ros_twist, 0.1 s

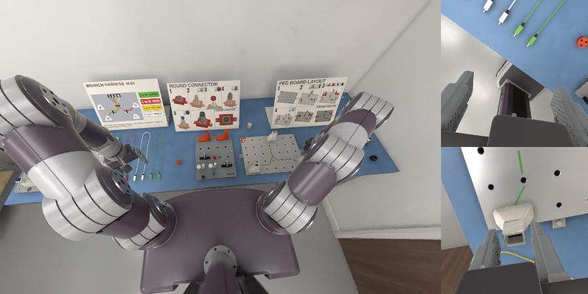R 346 -505 83, 2 0 -100, 100 -2 2, 38. L 306 343 227, 0 0 -100, 45 -89 0, 94. Base. Camera 8 -8 871, 49 -4 -87, -9 -100 0

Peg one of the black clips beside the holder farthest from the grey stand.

right_twist: {linear: {x: 0.043, y: 0.175, z: 0.076}, angular: {x: -0.01, y: -0.03, z: -0.63}}
right_gripper: {position: 0.035}
left_twist: {linear: {x: 0.000, y: 0.000, z: 0.000}, angular: {x: 0.00, y: 0.00, z: 0.00}}
left_gripper: {position: 0.094}
cmd_vel: {linear: {x: 0.000, y: 0.000}, angular: {z: 0.00}}
